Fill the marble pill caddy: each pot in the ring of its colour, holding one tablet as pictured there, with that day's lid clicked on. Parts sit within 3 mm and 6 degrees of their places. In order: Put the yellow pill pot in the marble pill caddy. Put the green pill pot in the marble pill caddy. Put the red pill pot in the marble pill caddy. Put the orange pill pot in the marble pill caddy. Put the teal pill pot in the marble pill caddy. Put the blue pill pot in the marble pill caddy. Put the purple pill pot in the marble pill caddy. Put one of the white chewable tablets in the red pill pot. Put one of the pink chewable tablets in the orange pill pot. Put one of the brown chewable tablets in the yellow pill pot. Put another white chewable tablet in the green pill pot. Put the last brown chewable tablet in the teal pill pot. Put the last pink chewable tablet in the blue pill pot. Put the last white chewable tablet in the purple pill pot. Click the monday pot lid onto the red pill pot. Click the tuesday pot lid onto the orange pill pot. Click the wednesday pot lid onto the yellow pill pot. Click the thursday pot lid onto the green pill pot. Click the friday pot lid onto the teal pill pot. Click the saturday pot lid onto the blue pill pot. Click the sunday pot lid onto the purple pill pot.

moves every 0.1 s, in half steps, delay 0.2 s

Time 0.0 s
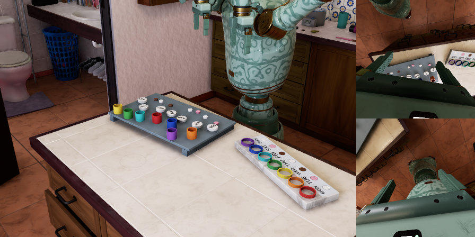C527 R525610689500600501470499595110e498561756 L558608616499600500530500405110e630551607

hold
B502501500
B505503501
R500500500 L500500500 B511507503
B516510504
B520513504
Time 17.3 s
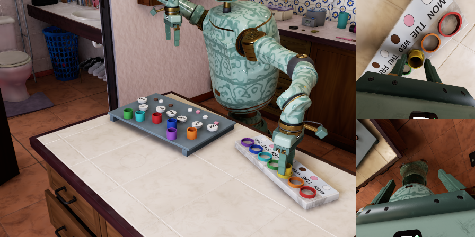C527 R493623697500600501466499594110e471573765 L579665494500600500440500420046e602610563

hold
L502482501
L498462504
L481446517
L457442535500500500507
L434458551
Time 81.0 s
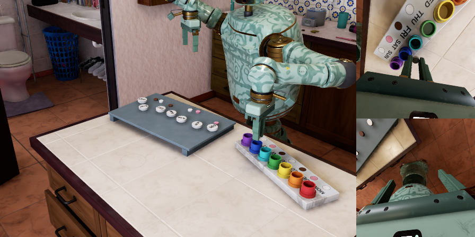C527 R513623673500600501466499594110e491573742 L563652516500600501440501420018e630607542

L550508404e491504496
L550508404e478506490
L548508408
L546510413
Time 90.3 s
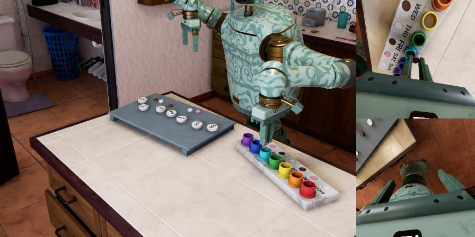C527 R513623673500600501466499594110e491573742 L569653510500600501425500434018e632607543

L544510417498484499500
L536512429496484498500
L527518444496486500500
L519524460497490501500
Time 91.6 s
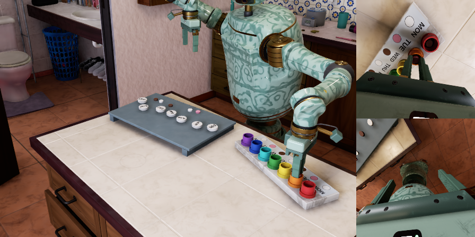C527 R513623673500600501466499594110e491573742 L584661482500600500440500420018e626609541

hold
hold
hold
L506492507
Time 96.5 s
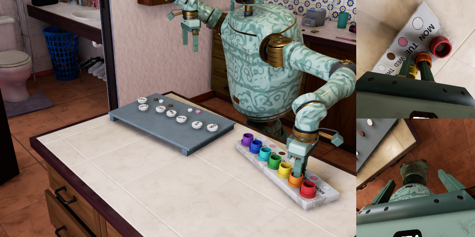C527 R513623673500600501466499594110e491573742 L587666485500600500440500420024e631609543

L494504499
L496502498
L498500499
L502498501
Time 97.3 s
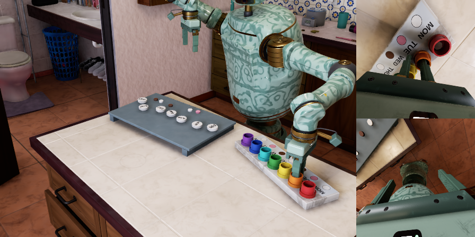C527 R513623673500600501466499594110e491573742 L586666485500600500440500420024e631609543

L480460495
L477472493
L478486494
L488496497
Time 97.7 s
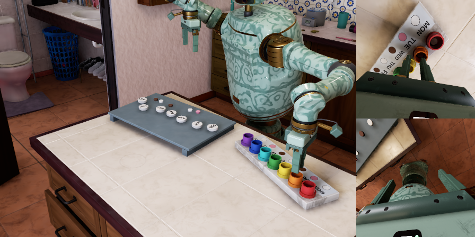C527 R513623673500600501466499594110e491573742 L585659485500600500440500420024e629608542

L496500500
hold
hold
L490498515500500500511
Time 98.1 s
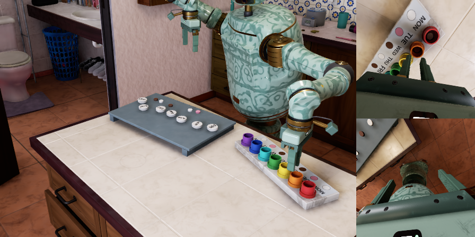C527 R513623673500600501466499594110e491573742 L581657484500600500440500420024e626609541

L477496534
L462494557
L450494578
L441494592e508504502
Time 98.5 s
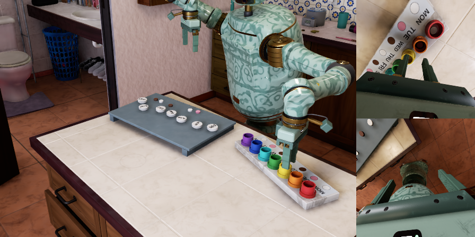C527 R513623673500600501466499594110e491573742 L578656489500600500440500420035e627608541

L437494596502500501500
L435494595
L437494596
L437494596
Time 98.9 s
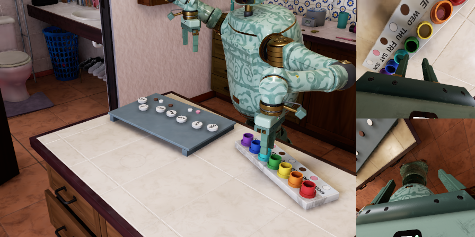C527 R513623673500600501466499594110e491573742 L565655507500600499440499420035e629608542

L437494596
L436496598
L435496595
L435498595
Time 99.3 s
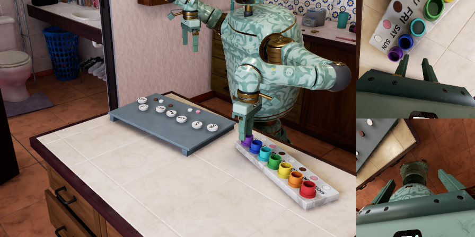C527 R513623673500600501466499594110e491573742 L551654527500600499440500420035e623609540

L437500596
L438500594e426506489
L436500593e412502494
L436502593
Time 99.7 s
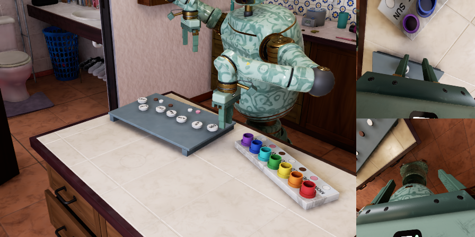C527 R513623673500600501466499594110e491573742 L537654548500600499440500420035e610611537

L438506594
L438504594502500501500
L438506594
L438508594
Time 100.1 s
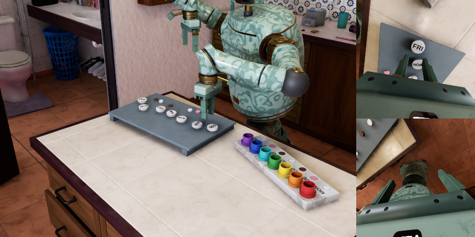C527 R513623673500600501466499594110e491573742 L523655567500600499440500420035e590612536

L438508594
L436508593
L436508593
L437508592
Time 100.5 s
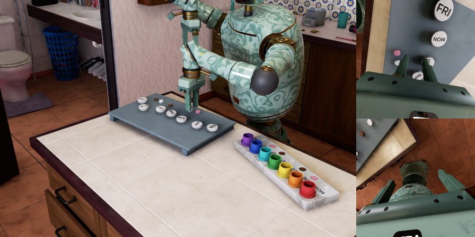C527 R513623673500600501466499594110e491573742 L510657588501600499440500420035e568612542

L442508585
L450508572
L461506559
L472504540
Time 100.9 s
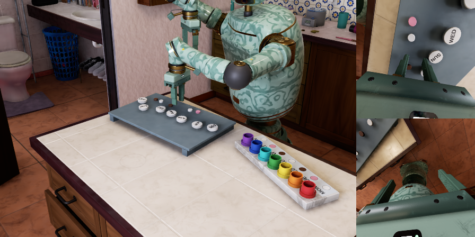C527 R513623673500600501466499594110e491573742 L498659604501600499440500420035e548612554

L482502525e482510520
L492500512
hold
hold
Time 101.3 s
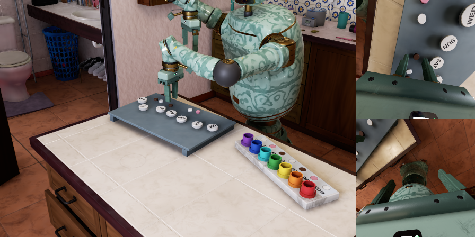C527 R513623673500600501466499594110e491573742 L491660614500600500440500420035e540613562

L498508499
L495516497
L496522498
L500524500
L500520500
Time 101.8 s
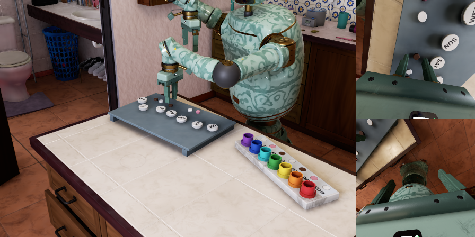C527 R513623673500600501466499594110e491573742 L491661614500600500440500420035e540615562

L500512500
L500506500
hold
hold
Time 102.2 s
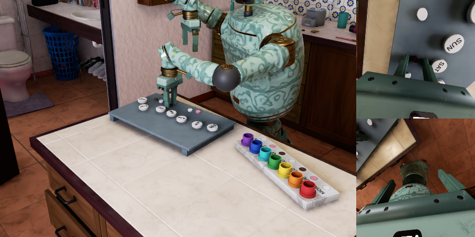C527 R513623673500600501466499594110e491573742 L490666614500600500440500420035e540617562

L502498501500500500481
hold
hold
hold
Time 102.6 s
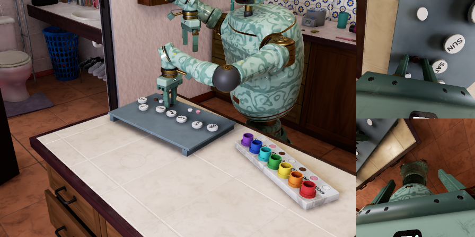C527 R513623673500600501466499594110e491573742 L490666614500600500440500420029e540618562

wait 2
L500482500
L504464495
L517448477
L535444455
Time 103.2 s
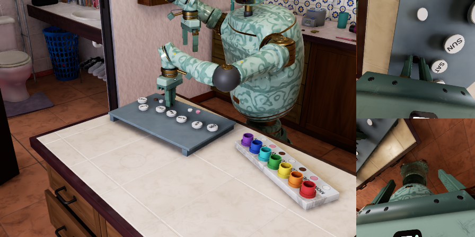C527 R513623673500600501466499594110e491573742 L490665614500600500440500420018e540617562

L551458434
L563478419e577494437
L567490410e587504437
L568494408e594504443
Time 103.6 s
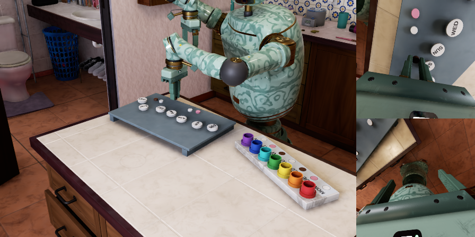C527 R513623673500600501466499594110e491573742 L496655605500600500440500420018e547610555

L568494408e597502449
L567492410
L568494408
L568494408
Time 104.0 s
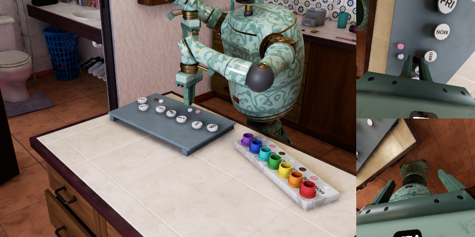C527 R513623673500600501466499594110e491573742 L510653586499600500440500420018e567610542

L568496408
L569498411
L567498410
L567500410
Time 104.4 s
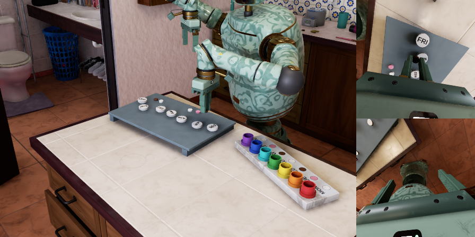C527 R513623673500600501466499594110e491573742 L525652567500600500440500420018e589611536

L567502410
L567502410
L565502409
L565504409
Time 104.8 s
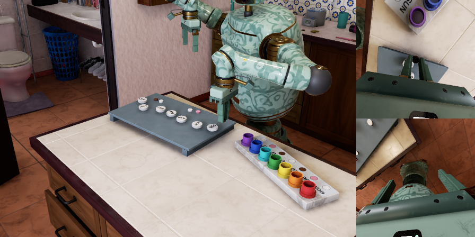C527 R513623673500600501466499594110e491573742 L539652548500600501440500420018e610610536

L567506410
L566506412
L564506411
L564506411
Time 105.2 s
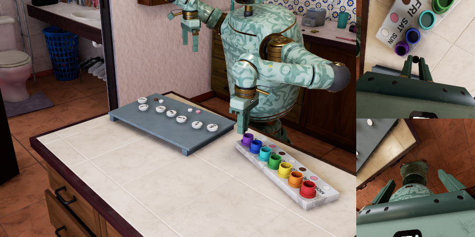C527 R513623673500600501466499594110e491573742 L553653529500600501440501420018e624609540

L563506413
L562508416497500501500e517508506
L553508426
L543510436
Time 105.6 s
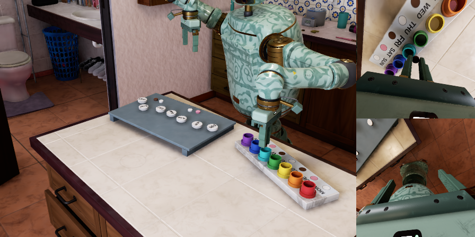C527 R513623673500600501466499594110e491573742 L568655510500600501440501420018e631608543

L533516454
L524522467
L513522482
L503518495
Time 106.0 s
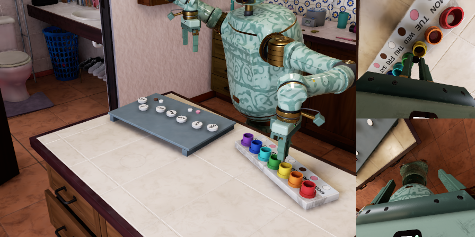C527 R513623673500600501466499594110e491573742 L578657496500600501440500420018e632609543

hold
L499502502
hold
hold
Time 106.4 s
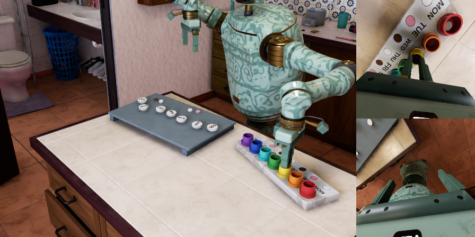C527 R513623673500600501466499594110e491573742 L579661494500600500440500420018e632609543

L498498499
L497498496
hold
hold
hold
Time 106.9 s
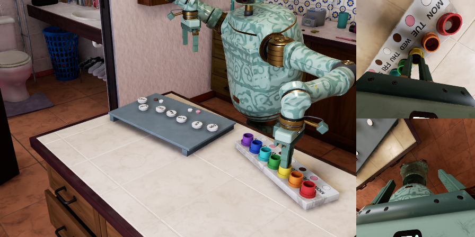C527 R513623673500600501466499594110e491573742 L579661493500600500440500420018e632609543

L502498501500500500506
hold
hold
hold
L499500502
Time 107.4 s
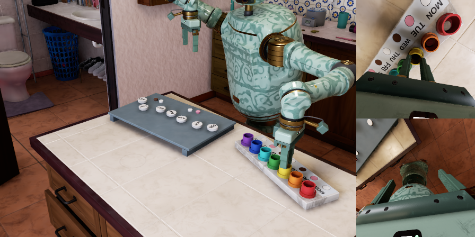C527 R513623673500600501466499594110e491573742 L579661493500600500440500420024e632609543

hold
hold
hold
L497484507
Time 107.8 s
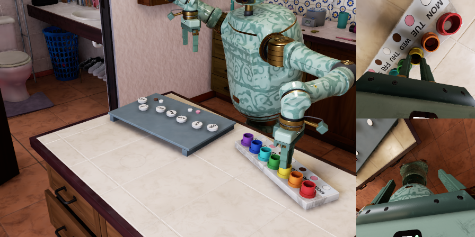C527 R513623673500600501466499594110e491573742 L579661493500600500440500420024e632609543

L490472517
L474470545
L457476572500500500511
L446484590
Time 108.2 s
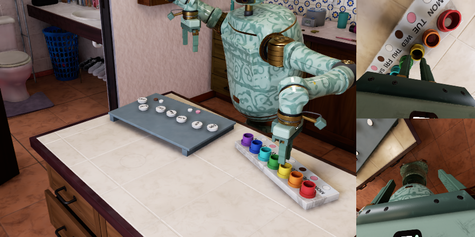C527 R513623673500600501466499594110e491573742 L577658496500600500440500420024e632609543

L444492595
L443494597
L440494598
L440496598
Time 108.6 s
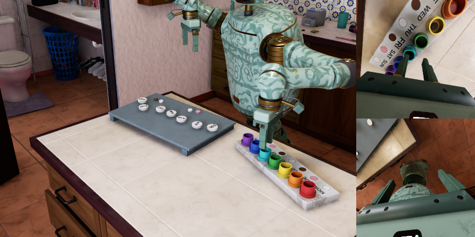C527 R513623673500600501466499594110e491573742 L566655514500600499440499420035e632608543

L442496599
L442498599
L440500598
L441502596
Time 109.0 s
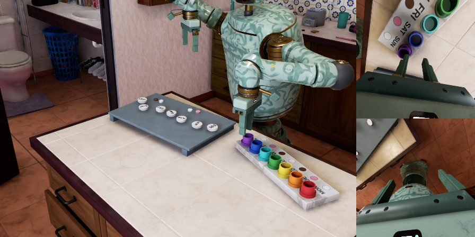C527 R513623673500600501466499594110e491573742 L553654535500600499440499420035e626608541

L443504597
L443504597e416510487
L441504596
L442506594
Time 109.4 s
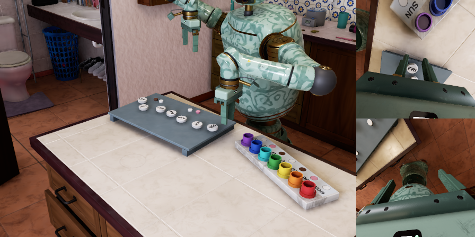C527 R513623673500600501466499594110e491573742 L540654555500600499440499420035e611611537

L444510595503500499500
L444510595
L442510594
L444510591
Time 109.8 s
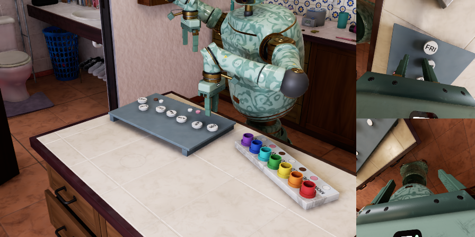C527 R513623673500600501466499594110e491573742 L527656575501600500440500420035e590612536

L448510586
L455508572
L464508556
L477504540
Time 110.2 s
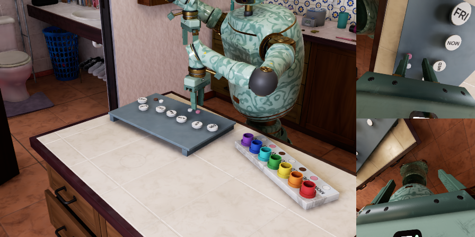C527 R513623673500600501466499594110e491573742 L515659594501600499440500420035e567613542

L485502526
L492500512
L498500504
hold
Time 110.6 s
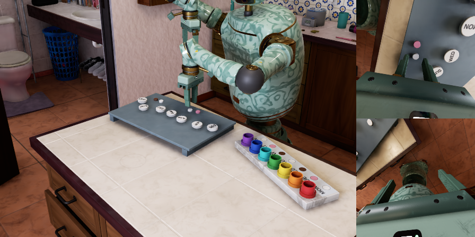C527 R513623673500600501466499594110e491573742 L510659602500600500440500420035e557613547

hold
L500508500
L500518500
L500524500
L500524500
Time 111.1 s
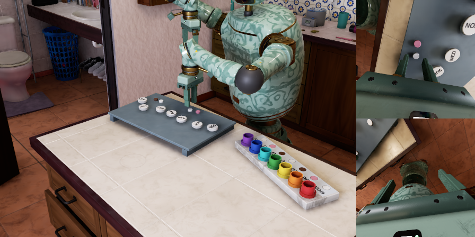C527 R513623673500600501466499594110e491573742 L510660602500600500440500420035e557614548

L500520500
L500512500
L500506500
hold
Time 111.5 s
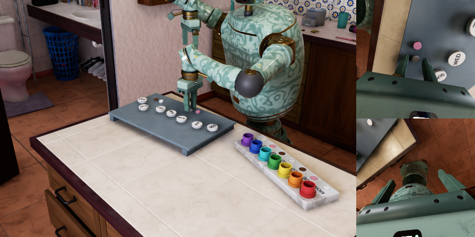C527 R513623673500600501466499594110e491573742 L510665602500600500440500420035e557617548

hold
L502498501500500500481
hold
hold
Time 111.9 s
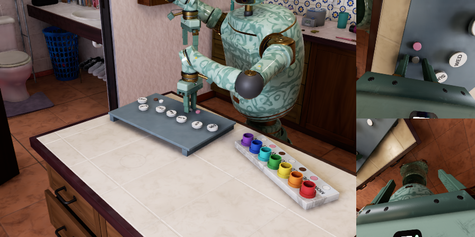C527 R513623673500600501466499594110e491573742 L510666602500600500440500420035e557618548

hold
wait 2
L502482501
L504464497
L516448476
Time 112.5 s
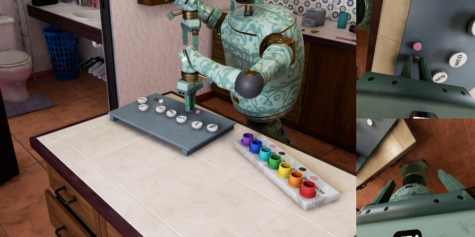C527 R513623673500600501466499594110e491573742 L510666602500600500440500420018e557618548

L532442451
L548456427
L557478412
L562488406
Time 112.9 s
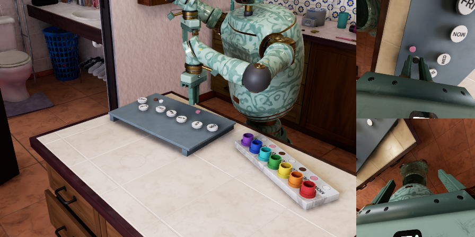C527 R513623673500600501466499594110e491573742 L514655595500600500440500420018e562611545

L563490404
L565492405
L563494404
L563496404
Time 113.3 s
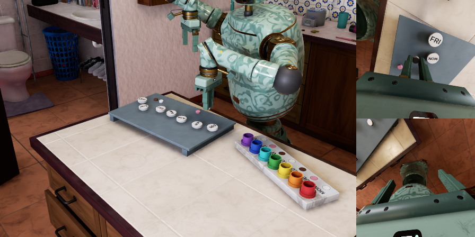C527 R513623673500600501466499594110e491573742 L527652575500600501440500420018e585610537

L563498404
L563500404
L563502404
L562502403
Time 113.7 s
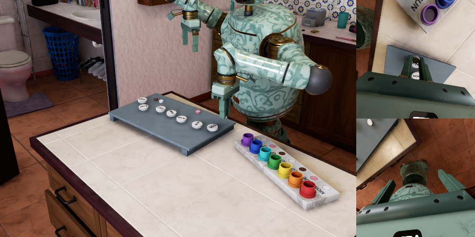C527 R513623673500600501466499594110e491573742 L541652555500600501440501420018e607610536

L562506406
L562508406
L562508406
L560508407497500501500
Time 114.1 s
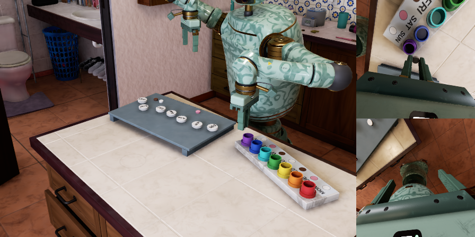C527 R513623673500600501466499594110e491573742 L554653535500600501440501420018e624609540

L556510409
L551510420e518506509
L545512433e511510505
L534518447
